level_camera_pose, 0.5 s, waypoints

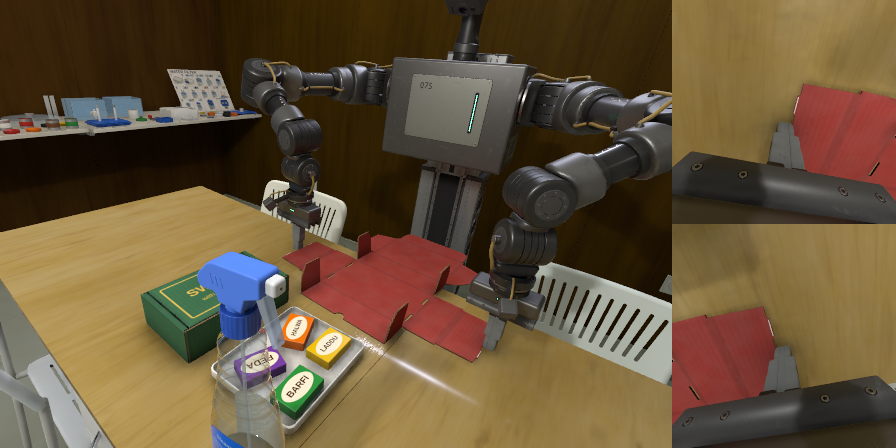R -71 443 819, -1 100 1, -76 -1 65, 0. L 318 444 490, 1 100 -1, -76 1 65, 0. Base. Camera 457, 3 42 91, 100 -7 0
R482611455499600501424499565000 L579611372501600499424501565000 B500500500

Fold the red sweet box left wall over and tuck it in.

R484603453500600500424500565000 L577603374500600500424500565001
